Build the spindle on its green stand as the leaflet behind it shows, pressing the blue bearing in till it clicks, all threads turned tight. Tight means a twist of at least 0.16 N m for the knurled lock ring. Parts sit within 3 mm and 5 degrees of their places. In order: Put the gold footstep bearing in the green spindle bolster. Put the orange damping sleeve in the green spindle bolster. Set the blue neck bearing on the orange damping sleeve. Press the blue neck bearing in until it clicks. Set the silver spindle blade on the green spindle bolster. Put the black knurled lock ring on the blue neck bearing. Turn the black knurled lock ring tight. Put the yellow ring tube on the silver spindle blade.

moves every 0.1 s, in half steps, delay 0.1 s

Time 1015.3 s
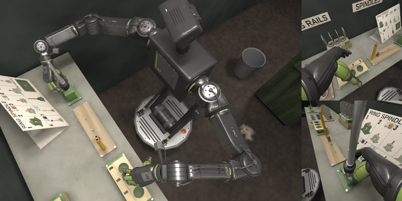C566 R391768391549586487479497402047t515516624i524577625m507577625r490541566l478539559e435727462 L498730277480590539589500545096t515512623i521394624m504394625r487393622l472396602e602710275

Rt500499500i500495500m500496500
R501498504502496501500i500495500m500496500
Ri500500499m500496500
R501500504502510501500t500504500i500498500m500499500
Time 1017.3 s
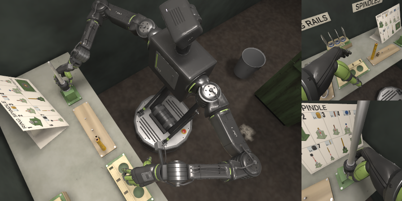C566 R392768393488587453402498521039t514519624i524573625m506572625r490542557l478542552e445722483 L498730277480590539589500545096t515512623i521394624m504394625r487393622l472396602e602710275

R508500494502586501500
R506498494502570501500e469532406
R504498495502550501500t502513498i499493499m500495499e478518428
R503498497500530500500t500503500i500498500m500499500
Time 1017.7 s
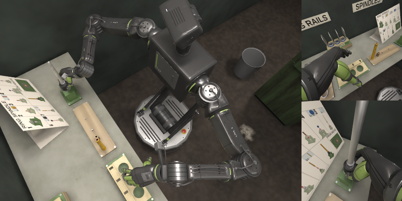C566 R393769393463587468432498573039t515518624i524572625m506571625r490543556l478542551e437731464 L498730277480590539589500545096t515512623i521394624m504394625r487393622l472396602e602710275

R501498498501516498500t500499500i500502500m500502500
Rt501497500i500503500m500503500
R500500500502496501500t501495500i500506500m500506500r500499501l500500501
R499498502500478500500i500505500m500506500r500500503l501498503
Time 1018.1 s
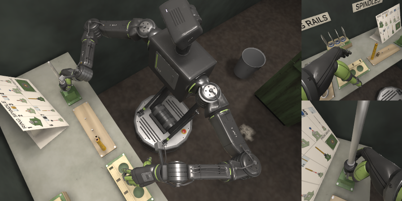C566 R393768393459587474444498582044t514516624i524575626m506574625r490543556l478542551e435732458 L498730277480590539589500545096t515512623i521394624m504394625r487393622l472396602e602710275

R498498506500456500500t500499500r500499504l500499504
R497498510500432500500r500498507l501498504
R495500509501414498500r500499504l501499505
R494500506499408497500r500500503
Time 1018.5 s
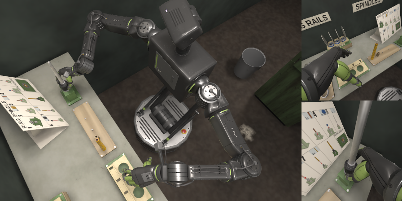C566 R392769393472588461416498554052t515513624i524580626m506580625r490541562l478539556e438729470 L498730277480590539589500545096t515512623i521394624m504394625r487393622l472396602e602710275

R494498505498410499500m500499500r500500502
R494498505498422499500r500500502l500500502e529462549
R493496502498434499500r500500502
R494496500497440501500
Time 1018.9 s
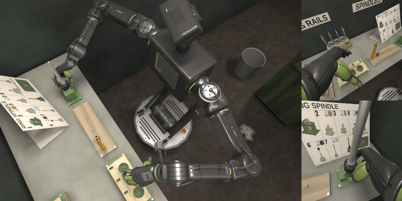C566 R392769393499588452400499501051t515514624i524580626m506580625r490541564l479539559e447720486 L498730277480590539589500545096t515512623i521394624m504394625r487393622l472396602e602710275

R496498501497444501500r500499501
R496496501499448502500
R496496499500448500500
R497496497500446500500
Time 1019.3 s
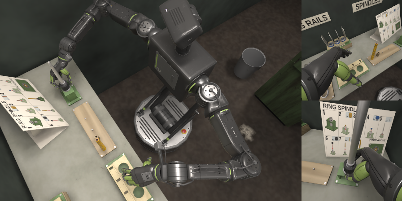C566 R391769393521587456411499455051t515514624i524580626m506580625r490540566l478539560e447719487 L498730277480590539589500545096t515512623i521394624m504394625r487393622l472396602e602710275

R497496495497440501500
R497498495497436501500e472536447
R499496496498430499500
R500498494500420500500
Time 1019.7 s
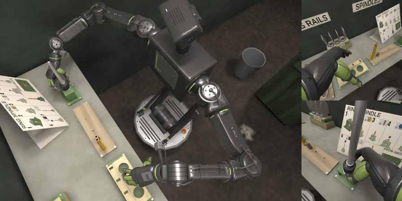C566 R391768392539587469440498420051t515514624i524580626m506579625r490540566l478539560e442724479 L498730277480590539589500545096t515512623i521394624m504394625r487393622l472396602e602710275

R498496493499422502500t500505500i500495500m500495500
R500496494499436502500
R503494497499460502500t500505500i500495500m500495500
R504496501502484501500t500499500i500494500m500495500
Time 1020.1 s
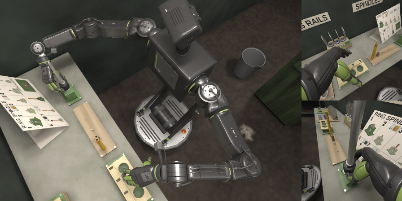C566 R391768391549586490487496401044t515516625i524576626m506575625r490540566l478539560e433728456 L498730277480590539589500545096t515512623i521394624m504394625r487393622l472396602e602710275

R501498504502496501500i500494500m500495500
Rt500501500i500499500m501500500
Rt501508499i499496499m500498499r500500499l500500499
R503500505502512501500t501516498i499493498m500494498r500500497l501500497
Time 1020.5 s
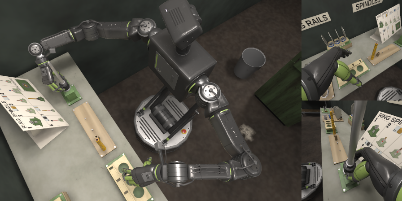C566 R391768391549587493492496400042t515516625i524573626m506573625r490540566l478539560e432727452 L498730277480590539589500545096t515512623i521394624m504394625r487393622l472396602e602710275

R502500507502530501500t501520496i499490497m500491497
R503500509500550500500i499490498r500500497l501501497
R503500509500570500500i499488498m500490497r500500497e539488611
R505500510500580500500r500500497l500500498
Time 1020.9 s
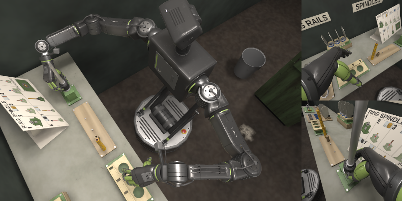C566 R391768392547587484471498404039t515518624i524573625m507572625r490540563l479539557e436728463 L498730277480590539589500545096t515512623i521394624m504394625r487393622l472396602e602710275

R508500509500578500500r500500497l500500498
R508500509500572500500
R508500507500564500500r500501497l500501498
R509500505500558500500
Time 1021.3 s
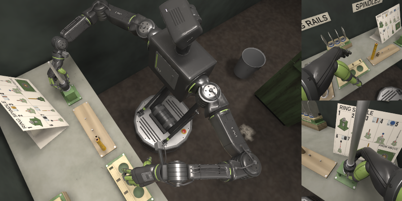C566 R391768393529587460420498440039t514519624i525573626m507572625r490540559l479540554e444722482 L498730277480590539589500545096t515512623i521394624m504394625r487393622l472396602e602710275

R508500502500556500500
R510502503500556500500t503518496r500501499l500501498
R510502501500558500500
R508500500500560500500
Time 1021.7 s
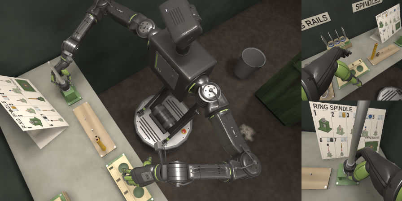C566 R391768393510587452403498478039t515519624i525573626m507572625r490541557l478541552e448719488 L498730277480590539589500545096t515512623i521394624m504394625r487393622l472396602e602710275

R509500499500566500500r499501499
R509500497502578501500
R509500497502588501500
R510500495500592500500
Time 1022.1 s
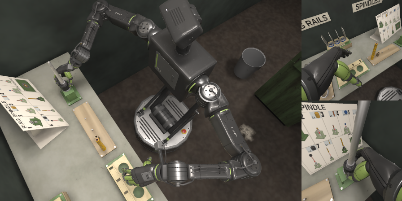C566 R392769393488588453403498523039t515518624i525572626m507572625r490542556l478541551e445723483 L498730277480590539589500545096t515512623i521394624m504394625r487393622l472396602e602710275

R509498492499586502500
R506498494501568503500
R506498495502548501500t502512499i499494499m500495499r500501500e482518431
R503498497500528500500t501502500i500499500m500499500r500501500
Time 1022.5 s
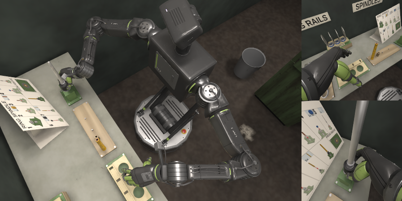C566 R393769393462587469433497574039t514518624i525572626m507571625r490542556l478542551e437734463 L498730277480590539589500545096t515512623i521394624m504394625r487393622l472396602e602710275

R501498498500514500500t500498500i500502500m500502500r500499500
Rt501496500i500504500m500503500r500499500
R500500500500494500500t501495500i500507500m500506500r500499501l500499501
R499500502500474500500t501496500m500507500r500500504
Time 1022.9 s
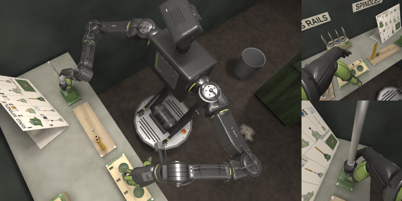C566 R393769392459587474443497582046t514515624i525576626m507575625r490542556l478541551e436735458 L498730277480590539589500545096t515512623i521394624m504394625r487393622l472396602e602710275

R498500506500452500500t501500500i499503500m500504500r500499503l501498505
R495498509498430499500r500499506l501499504
R495498509499414497500
R496498507500408500500r500500504l500500502
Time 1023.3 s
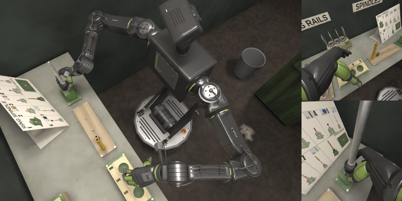C566 R392769392470587462419498559052t515513624i524580626m507580625r490541561l479539555e439730470 L498730277480590539589500545096t515512623i521394624m504394625r487393622l472396602e602710275

R494498505498412499500r500500502
R493496502498422499500r500500502l500500502
R494496500497432501500e513468525
R494496500497440501500l501500502
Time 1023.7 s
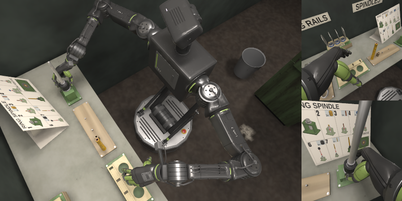C566 R392769393500588452400499499051t515514624i524580626m507580625r490540565l478539557e447722486 L498730277480590539589500545096t515512623i521394624m504394625r487393622l472396602e602710275

R494494500498444499500
R496496501498446499500
R496496499499448502500l500500501
R497498497499444502500
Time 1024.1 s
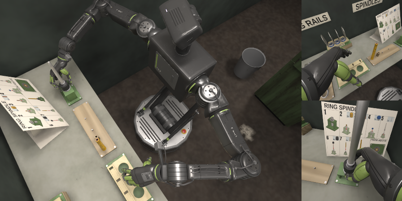C566 R391769393523587456412499453051t515514624i524580626m507580625r490540566l479539559e447719486 L498730277480590539589500545096t515512623i521394624m504394625r487393622l472396602e602710275

R497498495500438500500e478536457
R497496495498434499500
R499498496497426501500
R498496493499418502500t500504500i500496499m500496500
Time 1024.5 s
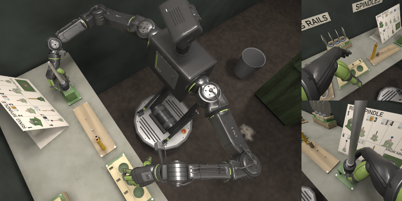C566 R391768392541586470443498418051t515514624i524580626m507580625r490540566l479539560e442725477 L498730277480590539589500545096t515512623i521394624m504394625r487393622l472396602e602710275

R500496494499426502500t500505500i500494499m500495500
R502494494499442502500t500505500i500495500m500495500
R503496499500466500500t500499500i500496500m500495500
R502498501502488501500i500496500m500495500
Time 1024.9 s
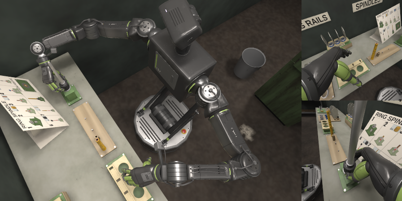C566 R391768391549587490486496401044t516517624i524575625m507575625r490540566l479539560e433728455 L498730277480590539589500545096t515512623i521394624m504394625r487393622l472396602e602710275

Ri500498500m500495500
R501498504t500502500m500499500
R502500507500516500500t500510499i499496499m499496498r500500499l500500499
R501500509500536500500t501517497i499493498m499493497r500500497l501500497
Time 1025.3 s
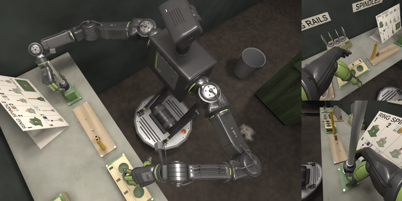C566 R391768391549587492490497401042t515515624i524573625m507572626r490540566l479539560e432728452 L498730277480590539589500545096t515512623i521394624m504394625r487393622l472396602e602710275

R503500509502558501500t501519496i499491498m499491497
R503500511502578501500t501517497r500500497l501501497
R505500510500582500500t501518497i499490499m500490498r500500497
R508500509500576500500l500500498
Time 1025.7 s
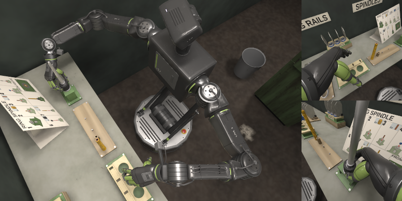C566 R391768392541587472446498416039t515518624i524573625m506572625r490540562l479540556e439728471 L498730277480590539589500545096t515512623i521394624m504394625r487393622l472396602e602710275

R506502506500568500500m500490497r500500497l500500498
R507502504498562499500
R509502505500556500500i499490498r500501497l500501498
R510502503501554498500
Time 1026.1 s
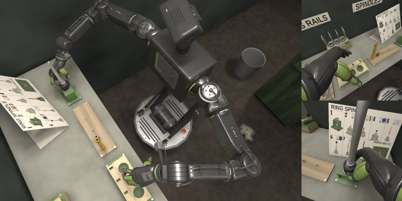C566 R391768393522587456412498452039t515518624i524573626m506572625r490540559l479540554e446722485 L498730277480590539589500545096t515512623i521394624m504394625r487393622l472396602e602710275

R510502503501556498500
R510502501500560500500r500501499l500501498
R510502501500562500500
R511502499500570500500
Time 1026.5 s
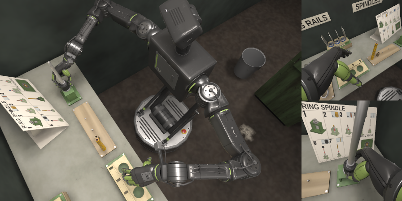C566 R391769393505587451401499487039t515518624i524572626m506572625r490541557l478541552e448721487 L498730277480590539589500545096t515512623i521394624m504394625r487393622l472396602e602710275

R511502497502582501500r499501499
R509500497502590501500e459550418
R508500494500592500500e457552396
R508498494500580500500e466546395
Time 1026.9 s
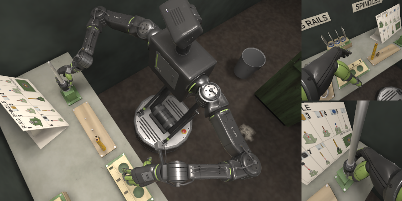C566 R392769393473587459414498551039t515518624i524572625m506571625r490542556l478542551e442729477 L498730277480590539589500545096t515512623i521394624m504394625r487393622l472396602e602710275

R506498494502562501500m500491498e477534413
R506498495502540501500t501509499i499496499m500496499
R503498497500522500500t501500500i500501500m500500499
R501498498500510500500t501497500i500502500m500502500
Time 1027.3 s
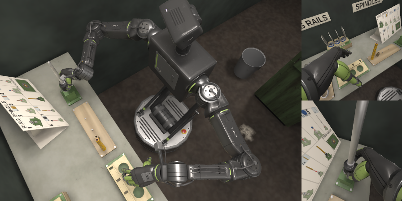C566 R393769393459587473441497581040t514518624i524573626m506572626r490542556l478542551e437736460 L498730277480590539589500545096t515512623i521394624m504394625r487393622l472396602e602710275

Rt501495500i500504500m500503500
Rt501494500i500507500m500507500r500499502l500499502
Rt500498500i500505500m500507500r500499504l500499503
Rm500504500l501498506
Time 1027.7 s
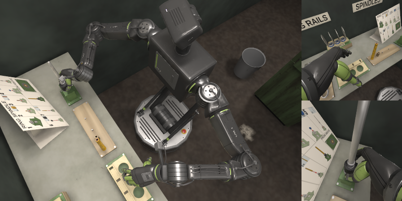C566 R393769392459587474443497582052t515512624i524579626m506578625r490542557l478541552e437737457 L498730277480590539589500545096t515512623i521394624m504394625r487393622l472396602e602710275

R501498504500488500500t500502500r500499506l500499504
R501500504500468500500m500499500l500500503
R498500508500444500500r500499505l500500502
R495500509501424498500r500500502
